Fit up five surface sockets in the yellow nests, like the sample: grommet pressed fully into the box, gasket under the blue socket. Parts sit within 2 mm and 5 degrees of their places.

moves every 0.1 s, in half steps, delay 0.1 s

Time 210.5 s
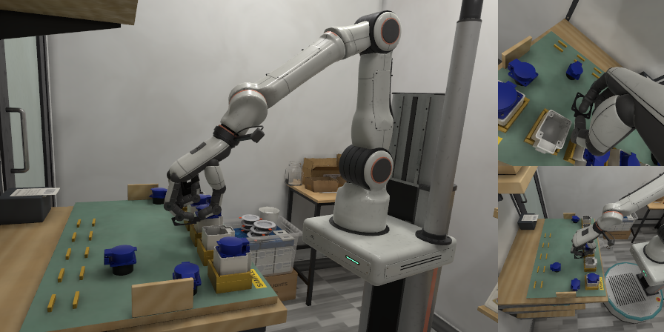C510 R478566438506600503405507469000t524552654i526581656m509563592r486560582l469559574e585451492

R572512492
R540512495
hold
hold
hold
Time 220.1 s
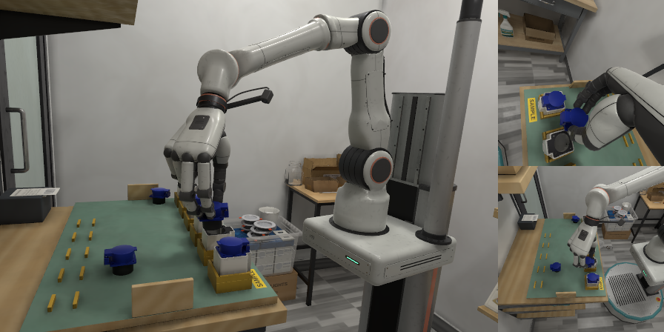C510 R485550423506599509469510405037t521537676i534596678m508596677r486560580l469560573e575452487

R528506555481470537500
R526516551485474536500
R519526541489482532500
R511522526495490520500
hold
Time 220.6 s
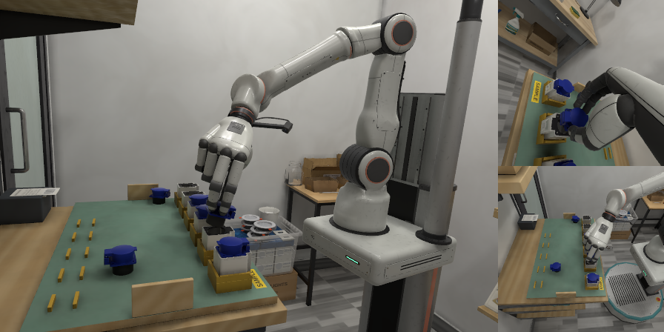C510 R490555435473596490493488401037t521537676i534596678m508596677r486560580l469560573e595451494

R500500502
hold
R500500500502500498500
R500502500502498496500
R500506500500498494500t501521494m501490497r500501499
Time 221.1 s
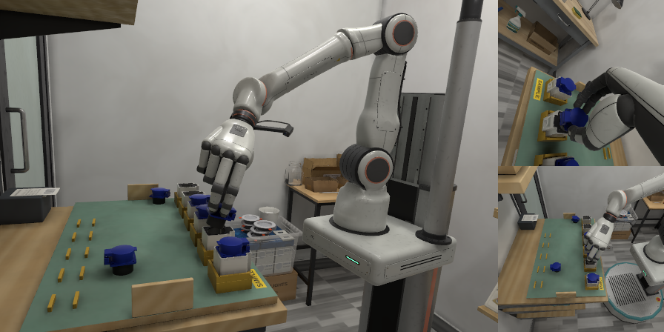C510 R490555435474596491493489401037t521537676i534596678m508596677r486560580l469560573e595451494

R500508500498498494500
R500510502
R502510502
R504508502
R504506502502500496500
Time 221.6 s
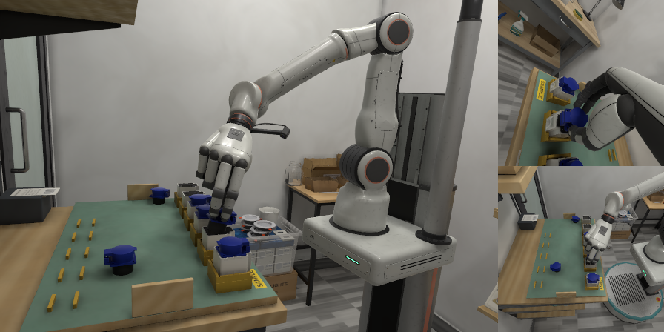C510 R490558435477597490494489401037t521537676i534596678m509596678r486561579l469560572e591451494

R498504500506500488500
R492502498507500480500
R486502496507500476500
R484502494507500474500
R484504494509500474500
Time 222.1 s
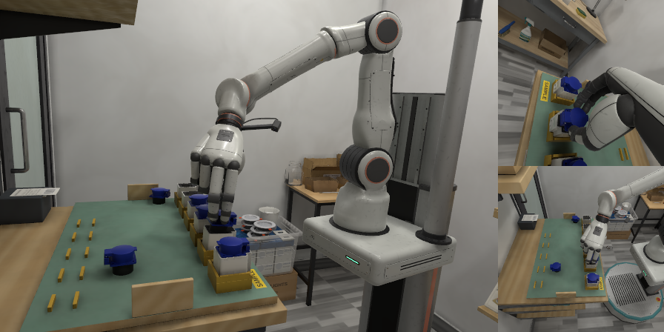C510 R489559435492600496493495400037t521537676i534596678m509596678r486561579l469560572e583451492

R486506496509500474500
R488504496507500478500
R492502498504502488500
R496502500
R502504502498500508500
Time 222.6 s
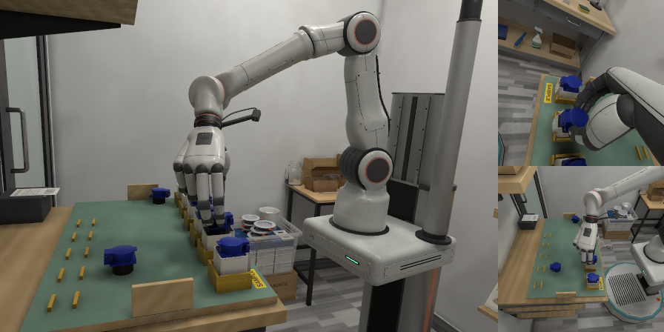C510 R487560434510599502492503400037t521537676i534596678m510596678r486561579l469560572e568453488

R506508504496500512500
R508510504496500510500
R504508502498500508500
hold
Rt503521495
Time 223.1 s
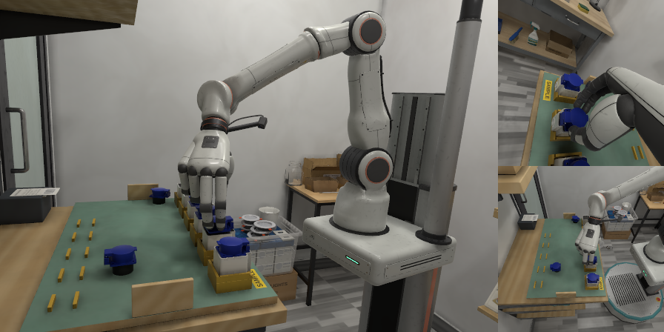C510 R487562434503600500492501400037t521537676i534596678m510596678r486561579l469560572e572452489

hold
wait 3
R502498500
hold
hold
R502500498502502500500
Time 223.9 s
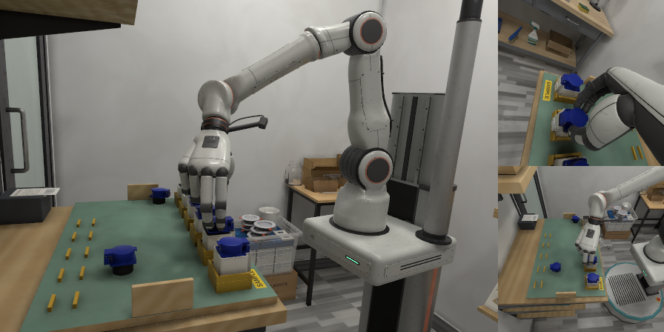C510 R487562434503600500492500400037t521537676i534596678m510596678r486561579l469560572e572452489

R500502498506504502500
R500504498
R502504500
R500504498
hold
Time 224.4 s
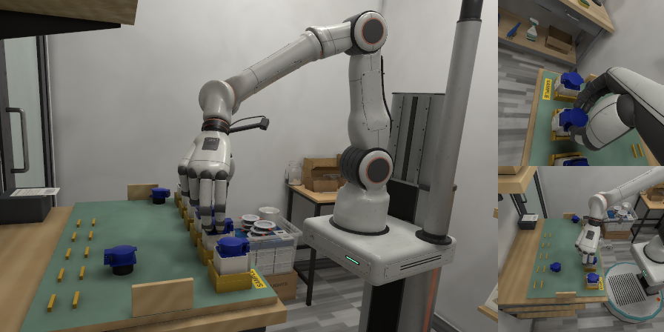C510 R487563434502600503490503401037t521537676i534596678m510596678r486561579l469560572e573452489

R500502500494500502500
R502504506490500504500
R502506506
R502506504
R502504502
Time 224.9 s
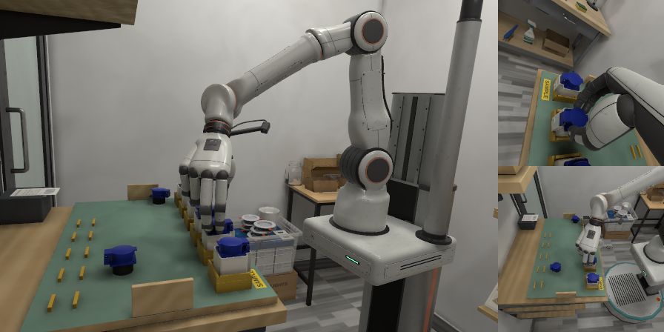C510 R487564434500600499490499400037t521537676i534596678m509596678r486561579l469560572e573452489

R504502502t502516496i499492498m499492497
Rt501505499i500497499m500497499
R502502502t500499500i500501500m500501500
Rt500499500i500501500
Rt500499500i500502500m500502500
Rt500498500i500502500m500502500
Rt500494500i500506500m500506500r500499502l500499502
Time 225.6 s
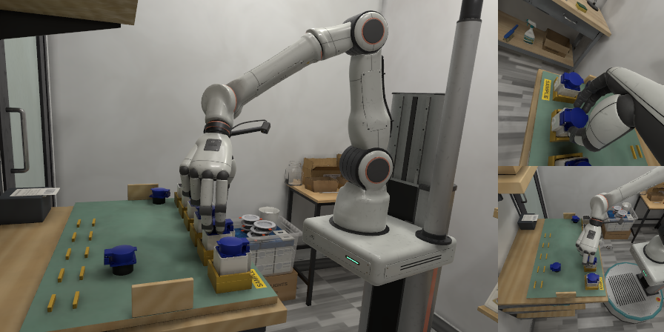C510 R487564434500600499490499400042t521535676i534598678m509598678r486561579l469560572e573452490

Rt500493500i500507500m500508500r500496504l500500504
Rm500506500r500498508l500498505
Rr500499506l502497508
Rr500500504l502496505
Rr500500503l501498504
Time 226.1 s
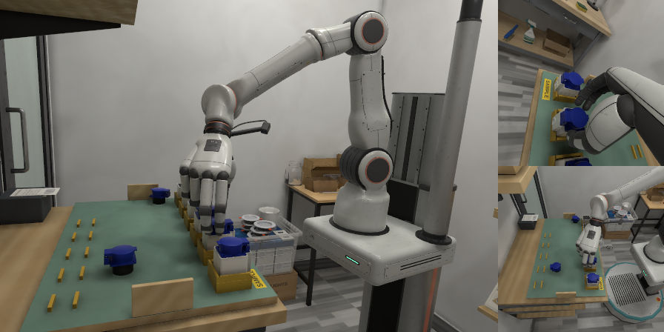C510 R487564434500600499490499400056t521528676i534605678m509606678r486558587l469557579e573452490

Rr500500503l500500503
Rr500500503l500500503
Rr500500503
R502498502r500500503
R502494500502500502500
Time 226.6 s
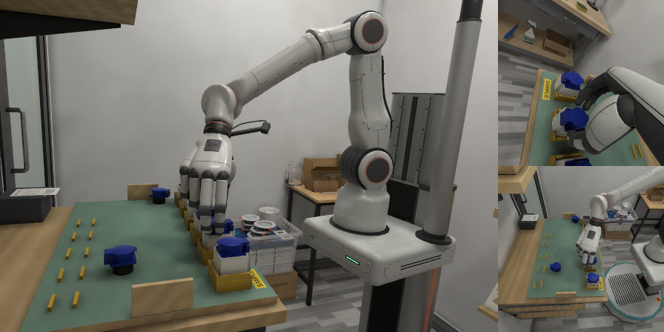C510 R487564434500600499490499400057t521527676i534605678m509606678r486557592l469555584e573452490

R502492498504500502500t500502500i500498500m500497500
R502496498t500505500i500496500m500495500
Rm500495500
Rt500504500i500496500m500495500
Rt500503500i500496500m500495500
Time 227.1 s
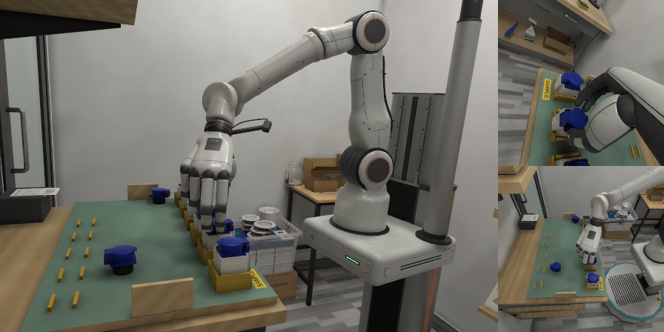C510 R487563434499600501490501400048t521532676i534601678m509601678r486557594l470555585e574452490

Rt500503500i500496500m500495500
Rt500503500i500496500m500495500
Rt500499500i500496500m499500500
R500498500i500496500m500501500
R500494500i499500500
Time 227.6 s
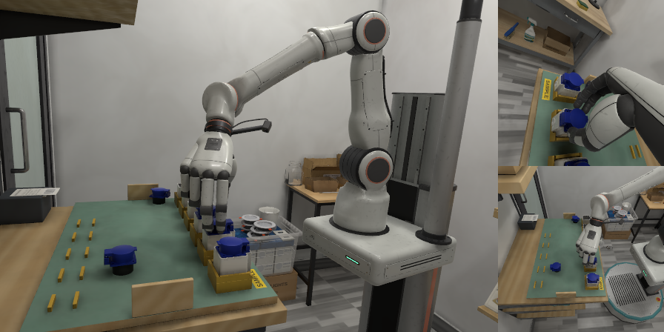C510 R487563434499600501490500400041t521533677i534595678m509596678r486557594l470555585e574452490

R502492502t501509499i499498500m500495499r500500499l501500499
R502490502t501519496i499495498m499491497r500500496l501501496
Rt502523494i499490497m499488496
Rt501521495r500500496l501501496
Ri499489498m500488496r500500496l501501496
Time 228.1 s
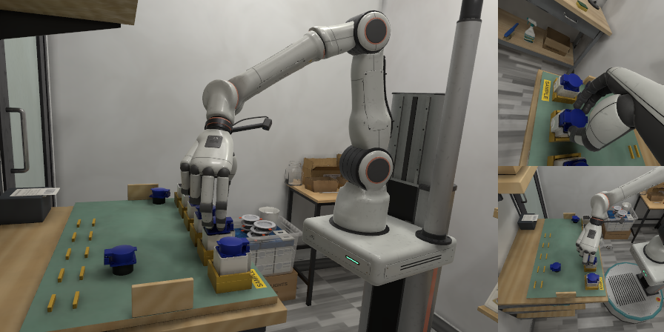C510 R487562434499600500490500400037t522536676i534595677m508595678r486557590l470556581e575452490

Rr500500496
R500498500500498500500i498490498r500501496l500501497
R500498500504492498500t501521495r500501496l500501497
R502500500506488498500
R502502500504492498500r499501496l500501497
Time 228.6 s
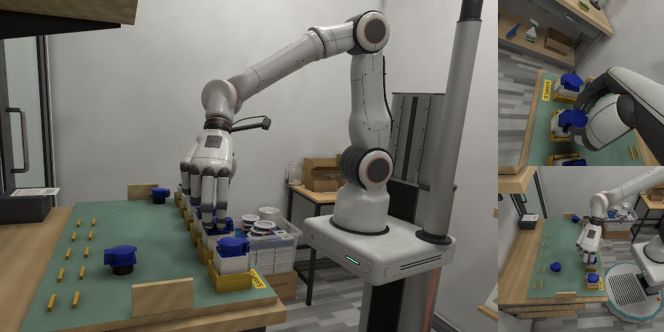C510 R487562434500600502493502400037t522536676i533594678m509595678r486558584l470558576e574452489

R502504500
R498502498
R498502498t500521495r500502499l500501499
R500502502496500502500
R502504506490500504500
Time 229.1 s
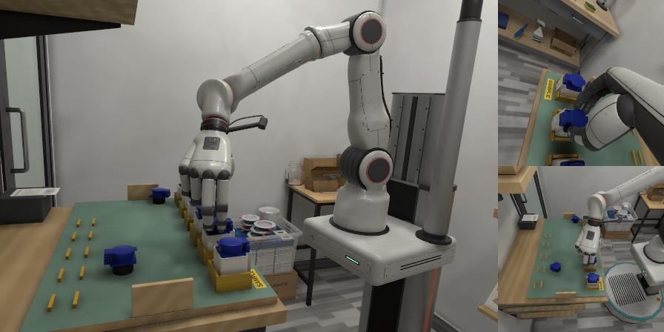C510 R487563433501600503496503400037t522536676i533594678m509595678r486560580l469560573e572452489

R502506506
R502506504
R502504502
R502502502t500516496i499493498m500492497
Rt500505499i500498499m500497499
R502502502t500499500i500501500m500501500
Rt500499500i500501500m500501500
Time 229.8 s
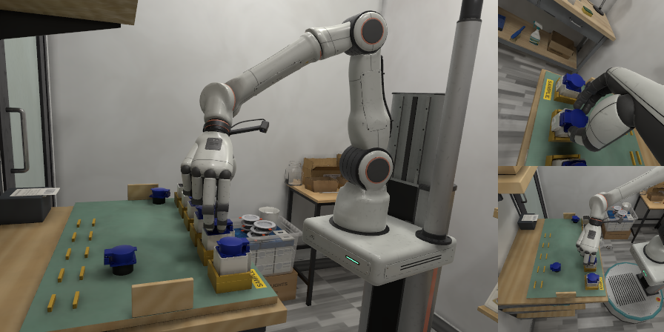C510 R487563434499600499496499400038t521535676i534594678m509595678r486560580l469560572e573452489

Rt500498500i500502500m500502500
Rt500498500i500502500m500502500
Rt500495500i500507500m500506500r500499502l500499502
Rt500493500i500509500m500508500r500498506l499500504
Rt500495500r500499505l500498505
Rr500498509l502497508
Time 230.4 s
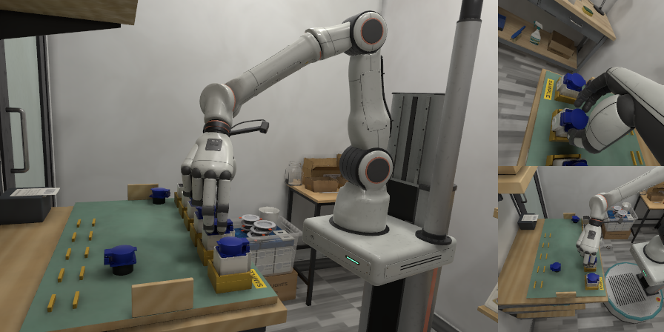C510 R488564434499600499496499400055t521528676i534604678m509604678r486559584l468559576e573452489

Rl502497505
Rr500499506l501498504
Rl500500502
Rr500500502l500500502
Rl500500502
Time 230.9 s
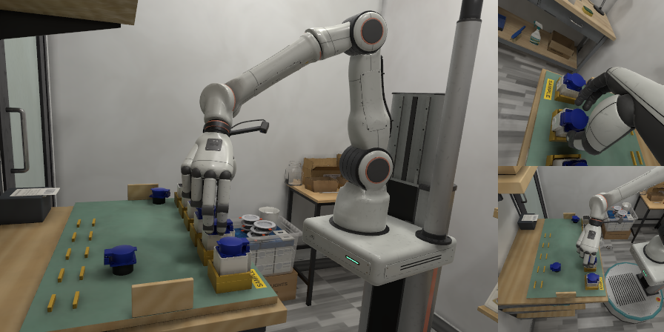C510 R488564434499600499496499400058t521527676i534605678m509606678r486557593l469556584e573452489

R502496502
R502480502
R500466502t500502500i500498500m500498500
R496466500t501505500r500500499l501500499
R486480494500498500500t500502500i500499500r499500500l501500500
R451494479500486500500t500506499i500498500m500497499r500500499l500500499
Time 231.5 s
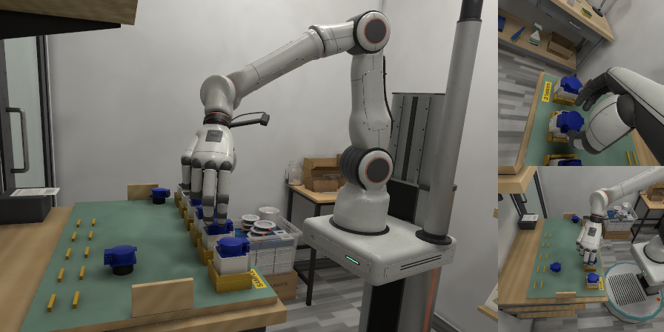C510 R487558434499600499496499400054t521529676i534604678m509604678r486557594l470556584e575452490

R417508465500476500500t500499500i500500501m501500500r500500501l500500501
R401520457500472498500m500501500
R401526457500468500500i500501500
R405526459500468502500
R411524463500470502500
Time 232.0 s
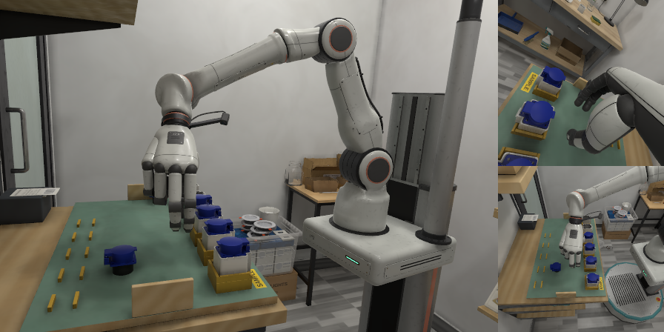C510 R467561425500600500518500402053t521529676i534604678m509604678r486557594l470556585e549460482

R413524465500472502500
R421522466500478502500
R431518470500488502500
R453512481498496502500
R480504493
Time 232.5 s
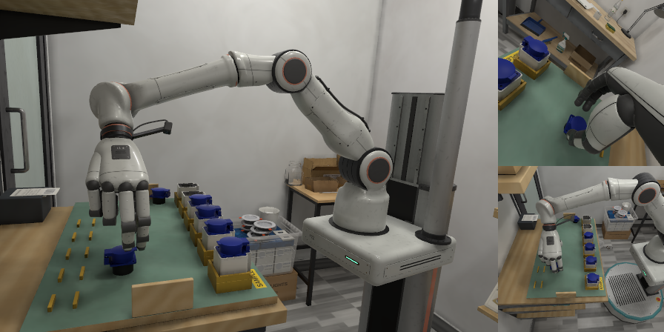C510 R444567415500600501539501408053t521529676i534604678m509604678r486557594l470556585e523482473

hold
hold
R500496502500500502500
hold
R502498500
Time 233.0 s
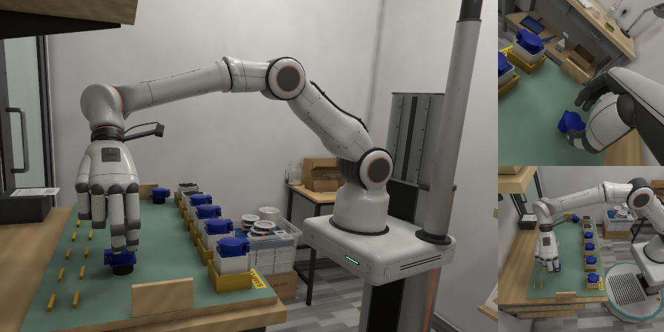C510 R441568414499600500540501408053t521529676i534604678m509604678r486557594l470556585e521485472

R502510500
R500528502
R498534502t500505500i500495500m500496500
R500520502
Ri500495500m500496500
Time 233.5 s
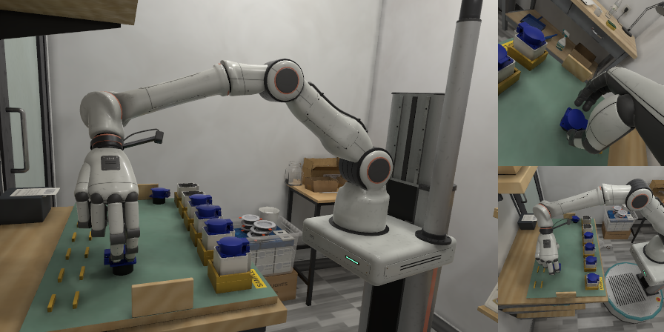C510 R441573414500600501540501408048t521532676i534601678m509602678r486557594l470556585e519486472

Rt500503500i500495500m500496500
R502498500t500503500i500495500m500496500
Rt500499500i500499500m500496500
Rm500496500
R502482502500502500500m500496500
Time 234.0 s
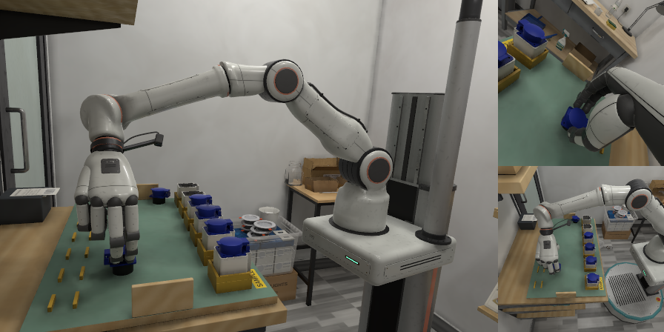C510 R441573414499600500540501408041t521534677i534596678m509596678r486557594l470556585e520486472

R502454502t500504500i500497500m500499500r500500499l500500499
R504420508508512496500t501513498i499493499m500497499r500501497l500500497
R508392516520528487500t501521496i499490498m500493497r500500496l501500496
R517392532531546481500t502522494i499489497m500490496r500500496l501501496
R526422551541560479500t502523494i498487496m500489496r500500496l501501496
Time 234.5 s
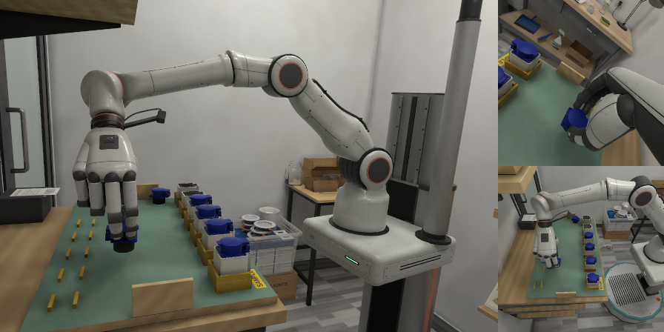C510 R443555417506599509526508404037t521536676i534595678m509594678r486557591l470556582e524480473

R530454567545572479500m500489496r500500496l501501496
R532476575545576483500i498487497r500501496l501501497
R534490579542576487500r500501496l500501497
R534498581540578491500
R533500585538580497500r499501496l500501497
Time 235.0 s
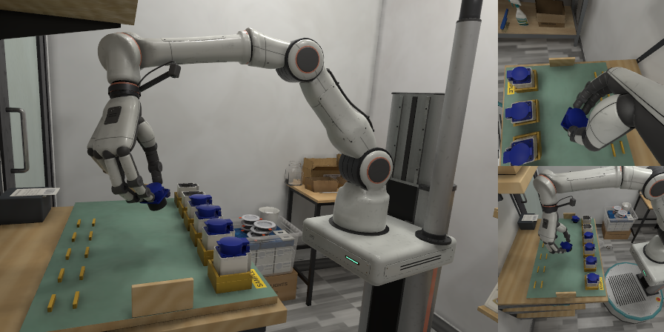C510 R451546434534589531471541414037t521536676i534595678m509594678r486558585l470557576e533472476

R533500585538582503500
R530498581534582509500
R526498579532580513500r500502498l500501498
R522498581529582517500
R520498581527582523500
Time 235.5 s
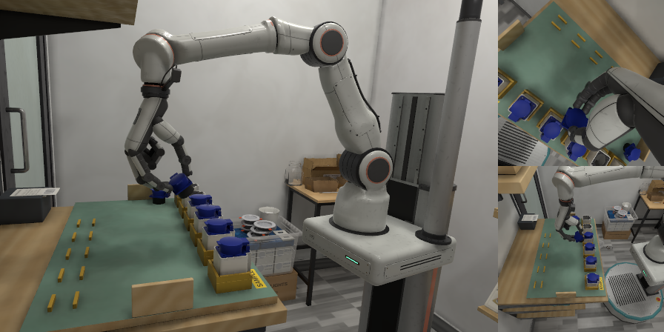C510 R460545456553582522422557474037t521536676i534595678m509594678r486559581l469559573e548461482

R519496583525580529500
R516496582521578533500
R514496580515576538500
R512498576511572542500
R512498574509568544500
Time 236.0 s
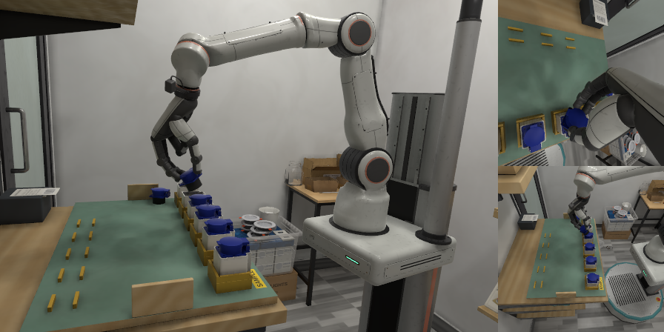C510 R463545478533594498420529552037t521536676i534595678m509594678r486560580l469559572e571453489

R512498572505564546500
R514500572501558546500
R518512581499554546500
R523526585495550544500
R520540565497534532500
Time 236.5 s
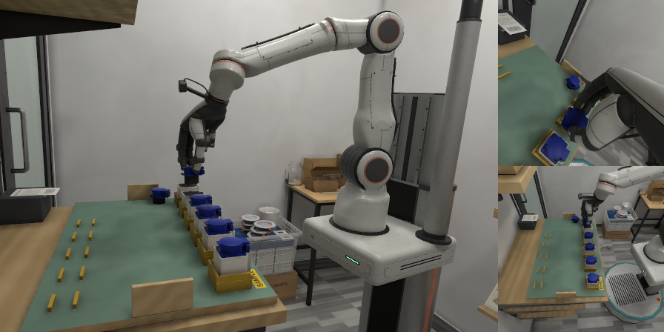C510 R463546498486599491455502589037t521536676i534595678m509594678r486560580l469559572e590451493

R513548534498516516500
R504538512500506506500
hold
R502502500
hold
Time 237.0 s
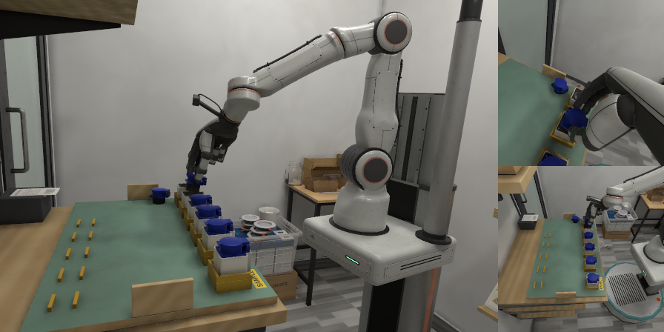C510 R464554505473596491465500594037t521536676i534595678m509594678r486560580l469559572e590451493

hold
hold
R500502500502502500500
R500506502502502504500
R502510502502500506500
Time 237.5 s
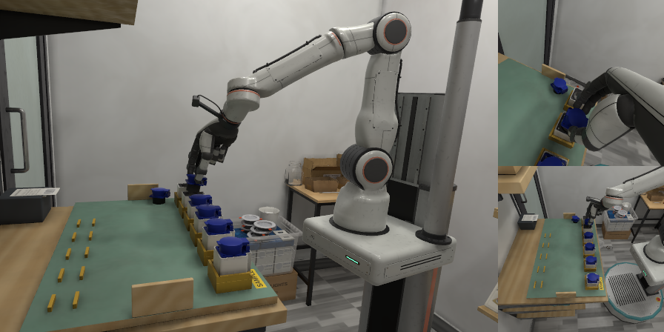C510 R464555505473596492466498594037t521536676i534595678m509594678r486560580l469559572e590451493

R504510502
R502508502500500502500
R502506502
R504506502500500498500
R502508500504500490500
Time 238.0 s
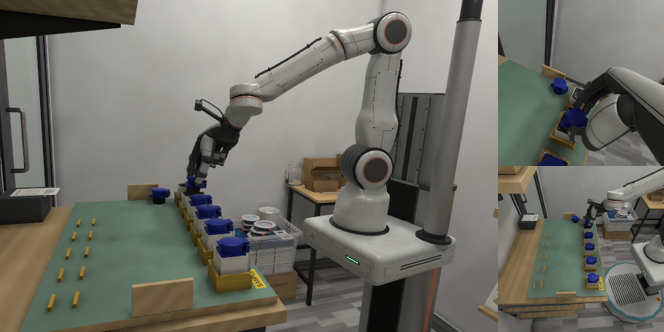C510 R465557506471595492466497594037t522536676i534595678m509594677r486560580l469559572e590451493

R496508498507500482500
R500500500498500504500
hold
R508498504
hold
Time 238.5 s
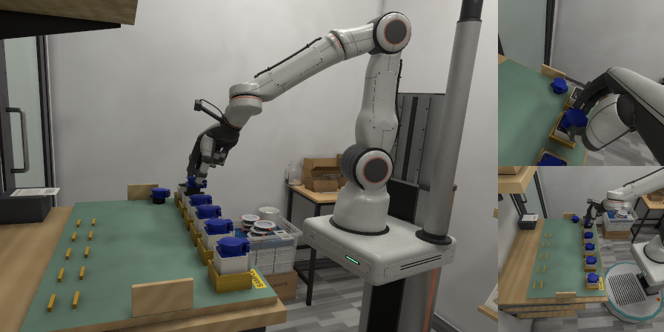C510 R465557506471595492466497594037t522536676i534595678m509593677r486560580l469559572e590451493

hold
hold
R500496500
R500492500
R500490500
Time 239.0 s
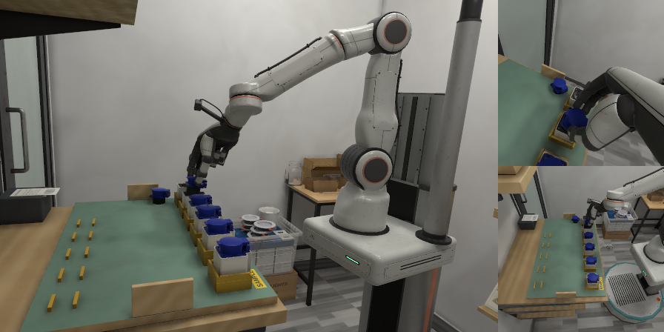C510 R465556506471595493466497594037t522536676i534595678m509593677r486560580l469559572e590451493

R500490500
R500492500
hold
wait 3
R500498498
hold
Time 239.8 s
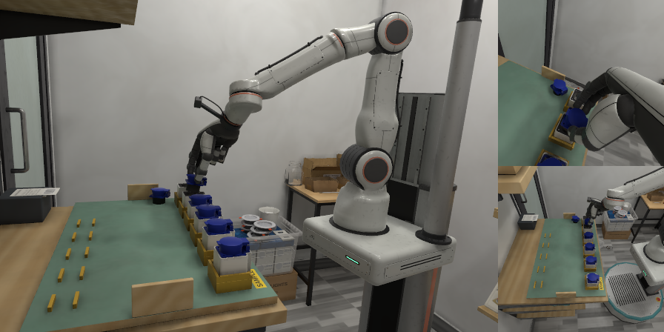C510 R465555506471595493466497594037t522536676i534595678m509593677r486560580l469559572e591451493

hold
hold
R502502502500498502500
R502506502500496506500
R504510502502496508500
R504510502
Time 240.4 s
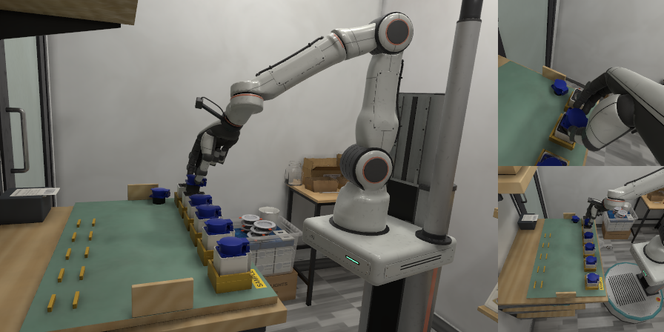C510 R464556506469595492464496593037t522536676i534595678m509593677r486560580l469559572e592451493

R504508500
R504508502t500522494i498486496m500490497r499501499
R502506502500500496500
R498504500504500486500
R492502496507500480500
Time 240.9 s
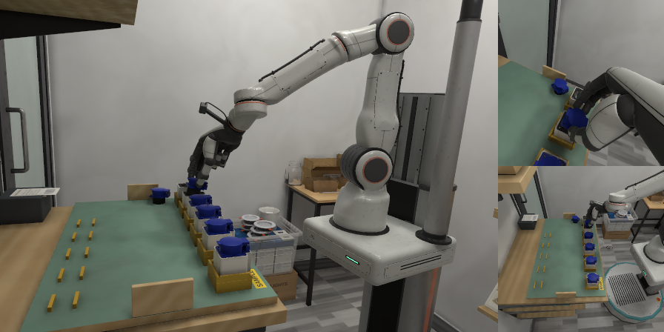C510 R465558506469595493464495593037t521536676i534594678m509594678r485561579l469559572e592451493

R486502494509500476500
R484502494509500472500
R484504494509500472500
R486506494509500474500
R488504496507500480500
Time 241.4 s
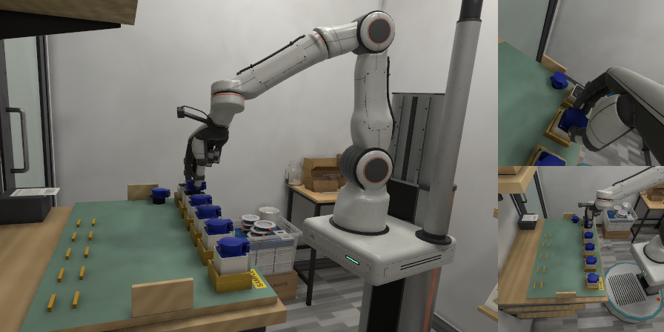C510 R463559505494600502463496593037t521536676i534594678m509594678r485561579l469559572e574452490

R490502496504500490500t503522495
R498500498500498500500
R504502502496498508500
R508504504496500510500
R506508502496500510500
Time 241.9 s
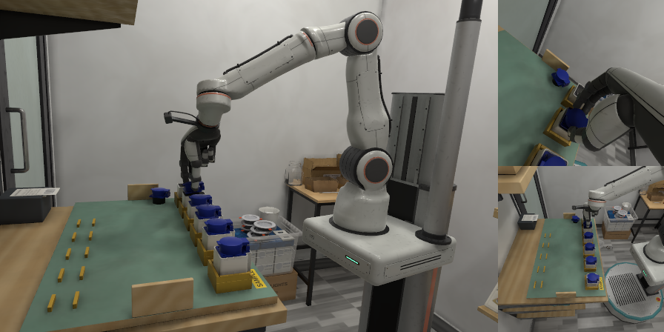C510 R462560505498600503462496593037t521536676i534594678m509593678r485561579l469559572e572452490

R504508500
hold
R502500502500500502500
hold
hold
